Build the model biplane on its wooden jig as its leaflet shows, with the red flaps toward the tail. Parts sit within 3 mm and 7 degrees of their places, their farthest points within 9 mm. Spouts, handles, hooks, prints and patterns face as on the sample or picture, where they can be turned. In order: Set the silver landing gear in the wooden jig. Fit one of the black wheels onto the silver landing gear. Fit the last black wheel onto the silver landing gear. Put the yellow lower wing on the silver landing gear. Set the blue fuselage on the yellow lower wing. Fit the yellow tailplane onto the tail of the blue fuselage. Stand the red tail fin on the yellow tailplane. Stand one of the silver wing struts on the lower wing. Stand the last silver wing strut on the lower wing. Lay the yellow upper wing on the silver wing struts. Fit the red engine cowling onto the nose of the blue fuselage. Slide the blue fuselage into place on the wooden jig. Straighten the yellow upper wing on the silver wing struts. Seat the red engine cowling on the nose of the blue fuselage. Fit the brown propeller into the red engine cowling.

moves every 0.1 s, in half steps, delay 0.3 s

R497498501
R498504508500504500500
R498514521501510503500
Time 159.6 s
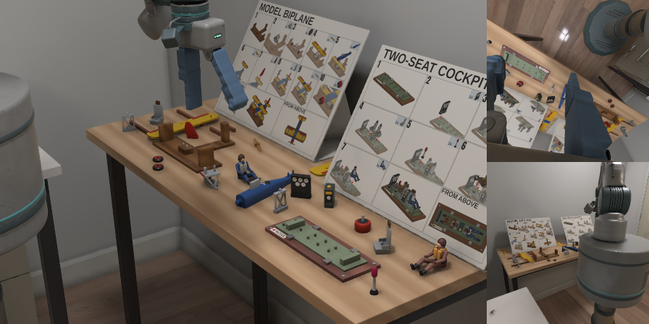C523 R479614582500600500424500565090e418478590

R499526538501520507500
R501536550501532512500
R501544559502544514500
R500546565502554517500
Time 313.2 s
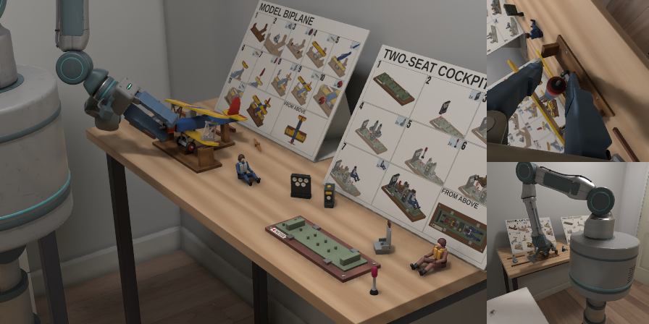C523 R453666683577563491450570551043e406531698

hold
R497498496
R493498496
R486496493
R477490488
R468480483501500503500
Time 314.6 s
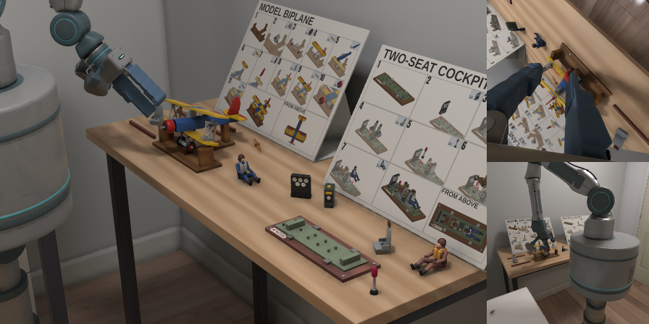C523 R448648682563577487444556561043e403508686

R546490528509516527500
R541494526508514524500
R539496525508514524500
R543500527509516527500
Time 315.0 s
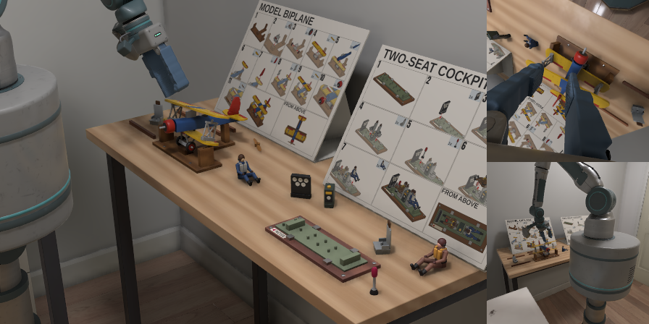C523 R459642689538591486443536574036e414495670

R547502531510516528500
R555510538511518531500
R559518542510518532500
R546540533509516530500
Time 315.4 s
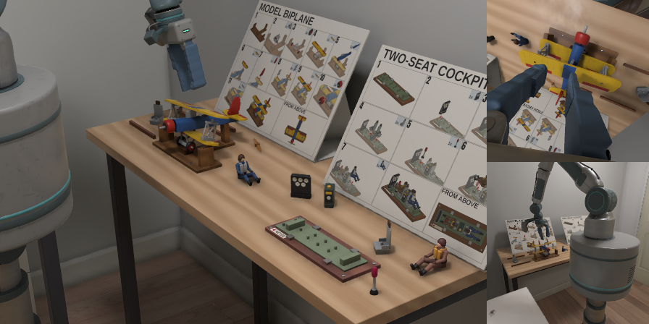C523 R468642695519598488446520582036e423497665

R526556520509512522500
R506556505505506512500
R496542500
R493522496
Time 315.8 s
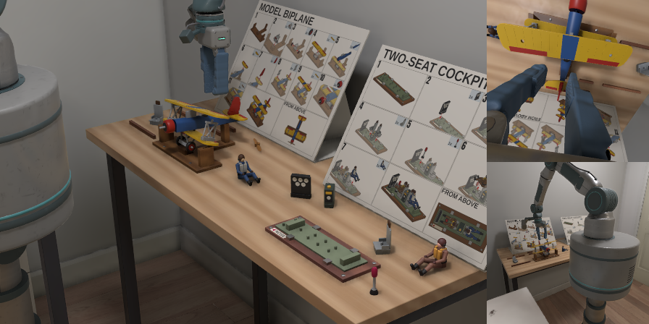C523 R479648703496600494454503589036e437509665

hold
R498498499
hold
hold
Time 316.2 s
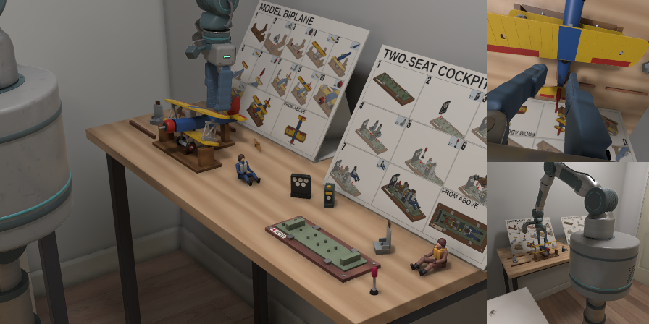C523 R479656703492600496455500589036e442517667

hold
R497496501
R496496500
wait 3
R498506499
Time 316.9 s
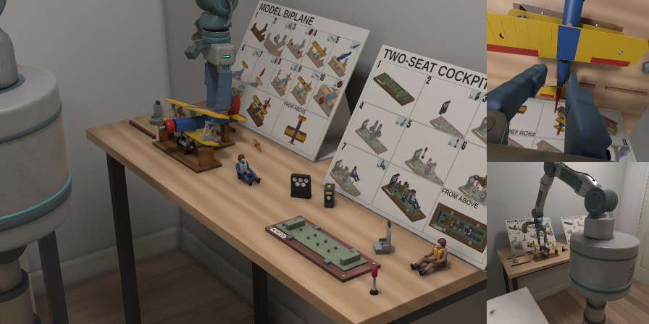C523 R479656703493600496455500589036e442517667

R496514500
R494522499
R495524497501502498500
R496524498
R496522498
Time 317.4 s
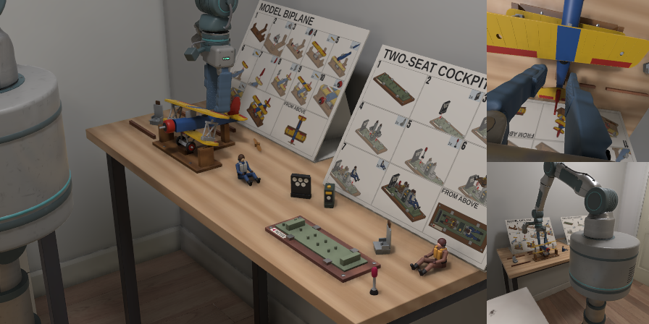C523 R479658703492600496455500589036e442518667

R497516496
R498510495
R500504496
R500500496
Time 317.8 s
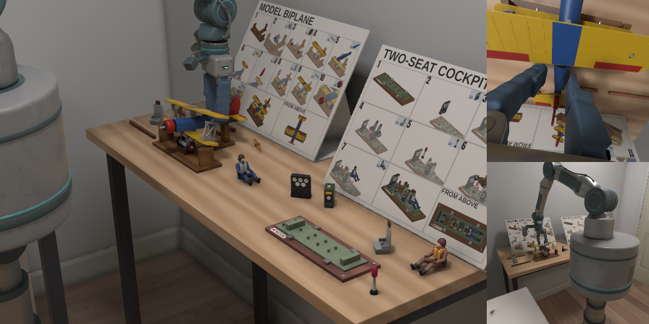C523 R478663703493600496456500590036e443521669

hold
R499496497500500500484
R498498499
hold
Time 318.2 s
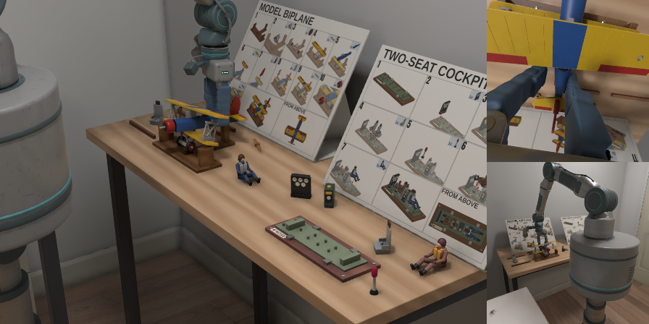C523 R479665703493600496456500590036e444522669

hold
hold
hold
R496498498
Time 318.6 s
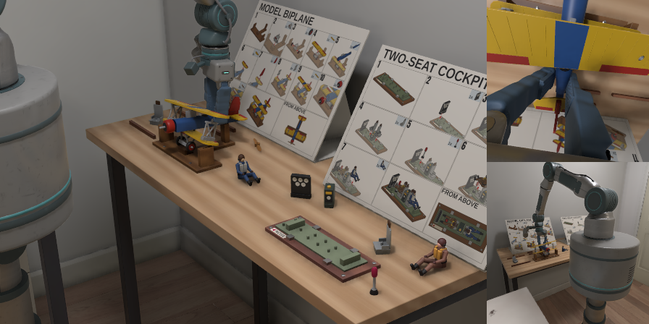C523 R479665702493600496456500590022e444522669

hold
R495500497
R491500495501500498500
R489500494
R489500494501500498500
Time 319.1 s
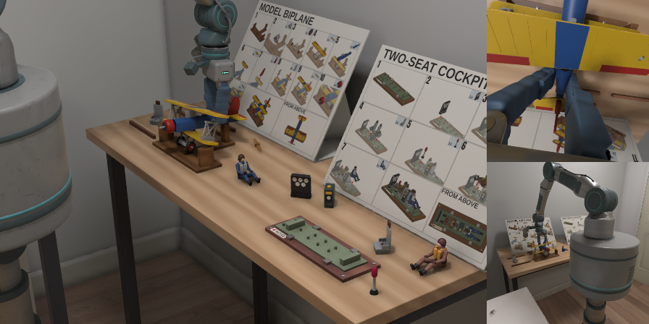C523 R479665702493600496456500590022e444522669

R493500496501500498500
hold
hold
hold
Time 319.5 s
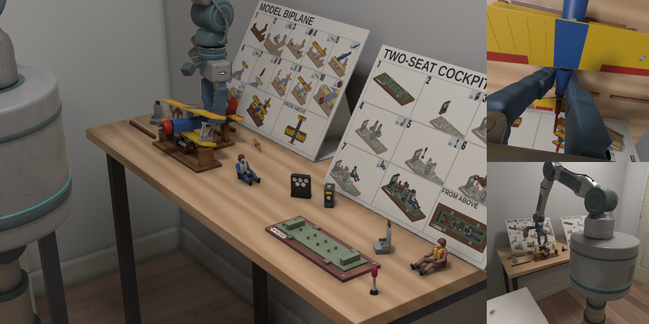C523 R477665702494600497455500590022e443521669

hold
hold
hold
hold
